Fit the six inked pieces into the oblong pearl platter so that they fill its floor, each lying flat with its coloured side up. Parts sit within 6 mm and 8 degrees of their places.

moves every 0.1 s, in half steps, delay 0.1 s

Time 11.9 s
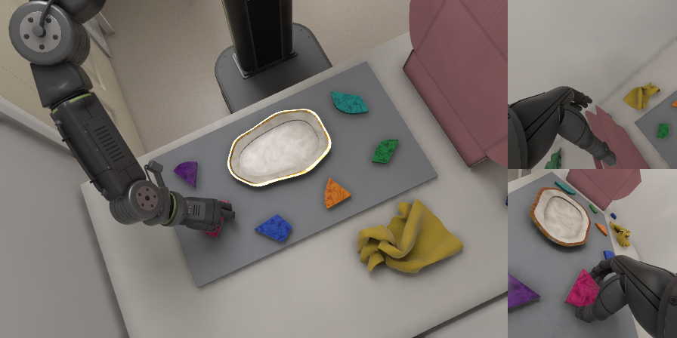C573 R455697282500600500600500495050t513508604i520572605m505568605r492534554l482533549e405619341 L569602326500600500459500591081t513510603i518411604m503410605r489410602l476412586e595557415

Rr500500498l501500498
Rr500500498
Rr500500498l500500498
R499496502
R499488502r500500498l500500498
R501476504500502500500
R510460509500506500500
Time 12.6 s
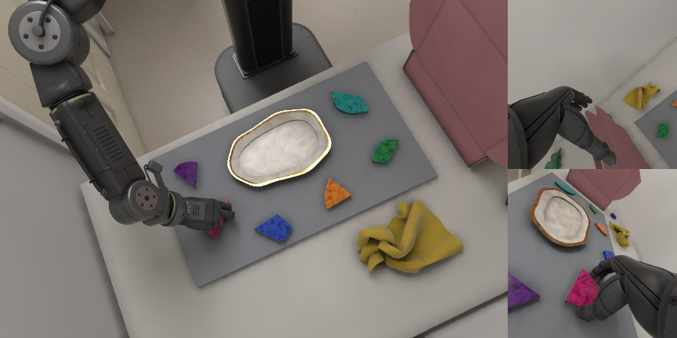C573 R455696282500600500600500495049t513508604i519571605m505568605r492533550l482533545e405619341 L569602325500600500459500591081t513510603i518411604m503410605r489410602l476412586e595557415

R520448517500514500500
R540448532500526500500r500501499l500501499e469458513
R560456548500540500500e469454513
R581472563500552500500
R592484573500558500500
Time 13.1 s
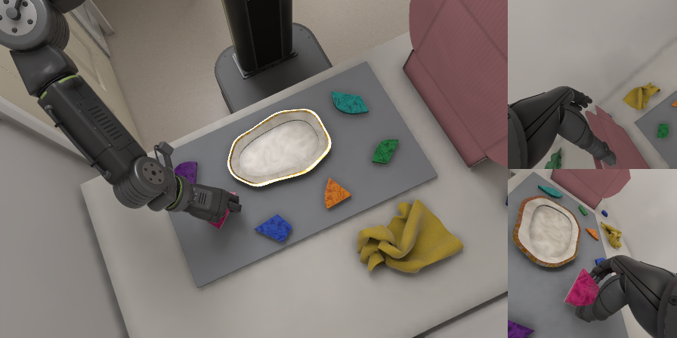C573 R461688286499600500598501479049t513508604i519571605m505568605r492534548l482534543e400613343 L569602326500600500459500591081t513510603i518411604m503410605r489410602l476412586e595557415

R596490576501560498500t500513499r500501499l500501499
R597492577501558496500e511496491
R597498577499560496500e521522488
R600502575499562496500e533544483
R596510568495562494500r499501500e547552477
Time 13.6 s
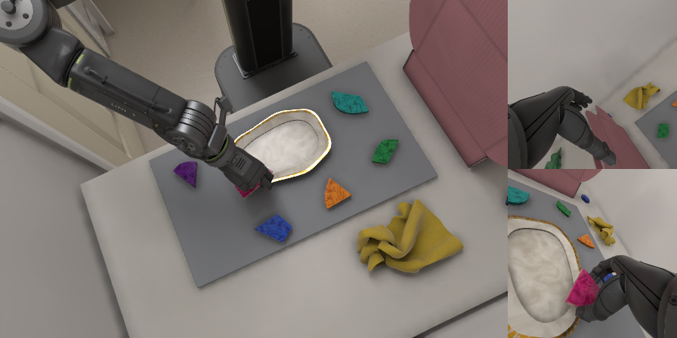C573 R479688301497600502582503443049t512508604i519571605m505568605r492535547l482535543e400609342 L569602326500600500459500591081t513510603i518411604m503410605r489410602l476412586e595557415

R590516562495558494500
R571518547495548494500
R552516535497534497500
R531510522499520497500
hold
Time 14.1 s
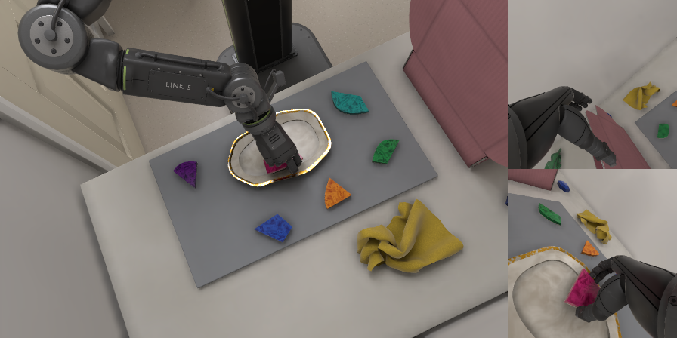C573 R494691312500600500559500419049t512508604i519571605m505568605r491536547l482535543e409618338 L569602326500600500459500591081t513510603i518411604m503410605r489410602l476412586e595557415

hold
hold
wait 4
R497500501
hold
hold
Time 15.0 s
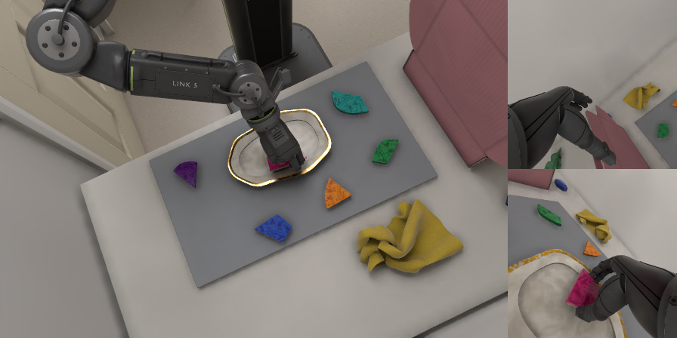C573 R495692312500600500557500418049t512508604i519571605m505568605r491536547l482535543e411620337 L569602326500600500459500591081t513510603i518411604m503410605r489410602l476412586e595557415

hold
R497504501
R497510501
R497514501
R499516502
hold
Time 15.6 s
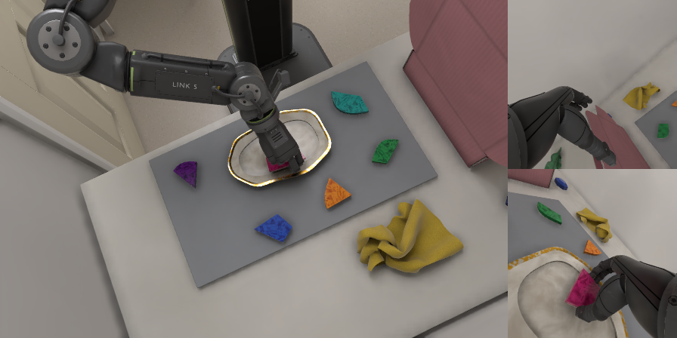C573 R495693312500600500557500418049t512508604i519571605m505568605r491536547l482535543e411621338 L569602326500600500459500591081t513510603i518411604m503410605r489410602l476412586e595557415

Rt501510500i500495500m500495499
Rt500503500i500498500m500498500
Rt500499500i500501500m500501500
Rt500499500i500502500m500502500
Rt500499500i500503500m500502500
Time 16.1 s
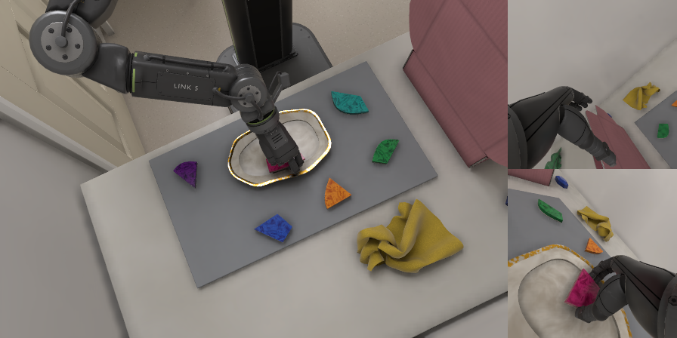C573 R495695312500600500557500418051t512506605i520571605m505568606r491536547l482535543e411621338 L569602326500600500459500591081t513510603i518411604m503410605r489410602l476412586e595557415

Rt500498500i500503500m500503500
Rt500497500i500505500m500503500
R499500502t500498500i500505500m500503500
Ri500506500
Rm500502500
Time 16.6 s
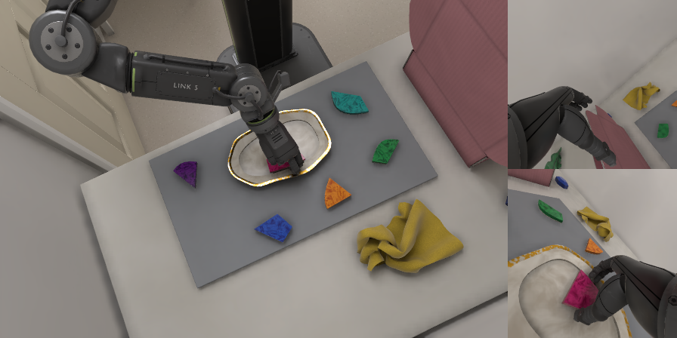C573 R495694312500600500557500418057t512503605i519574606m505572605r491536547l482535543e411621338 L569602326500600500459500591081t513510603i518411604m503410605r489410602l476412586e595557415

Ri500505500m500502500
Ri500505499m500501500
hold
Ri500506499
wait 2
R500494500
R501484498499500502500
R499472489
R496460478499498502500t500497500i500502500m500506500r500500501l500499502
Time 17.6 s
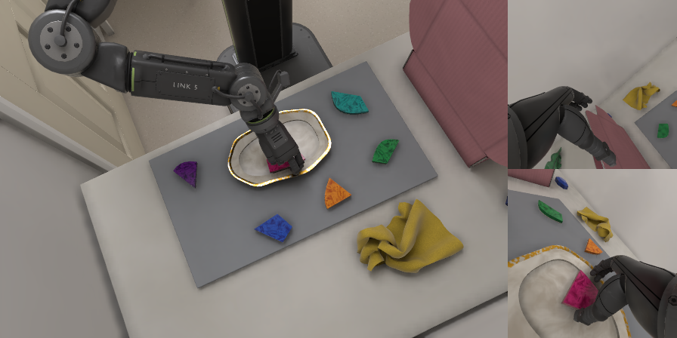C573 R495694312500600500557500418061t512503605i519580605m505573605r491536547l482535543e411621338 L569602326500600500459500591081t513510603i518411604m503410605r489410602l476412586e595557415

R492460453500494500500i500499500r500497503
R487466429500490500500i500497500m500504500r500499505l501498505e500468492
R484478405500486500500r500499503l500500503e508466488
R482488390500484500500i501499500r500500502l500500502
R483496381498484499500r500500502l500500501
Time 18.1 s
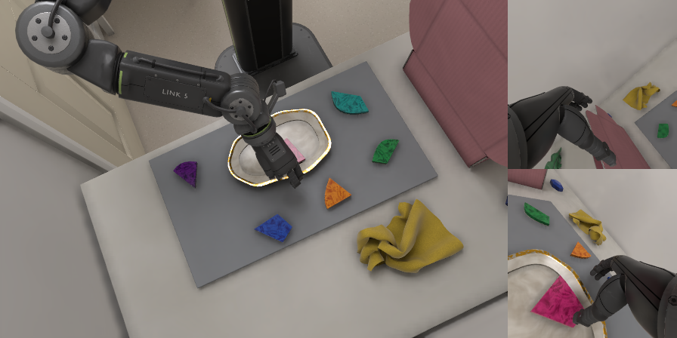C573 R493688302499600500561501420066t512500605i519579605m505578605r491534552l482533547e410616337 L569602326500600500459500591081t513510603i518411604m503410605r489410602l476412586e595557415

R481502381498484499500l500500501
R482508390498486499500r500500502l500500501
R483512400498488499500r500500502l500500501
R488514425498490499500l501500501
R491512449l501500501
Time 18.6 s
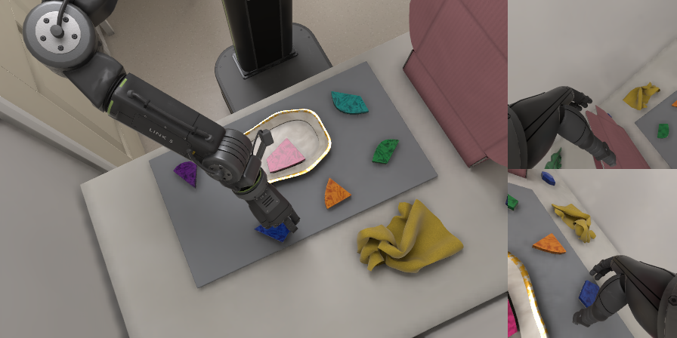C573 R490689279500600501569501428066t512500605i520579605m505578605r491534554l481533548e417613333 L569602326500600500459500591081t513510603i518411604m503410605r489410602l476412586e595557415

R496508474
Rl500500501
R499500497498500499500
hold
hold
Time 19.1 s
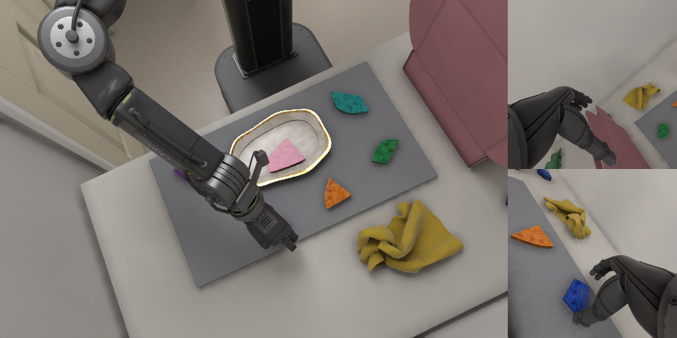C573 R489690272500600500571500429066t512500605i520579605m505578605r491534555l482533550e421614332 L569602326500600500459500591081t513510603i518411604m503410605r489410602l476412586e595557415

hold
R501512504
R500524506
R500532506
R501530504t500502500i500496500m500497500
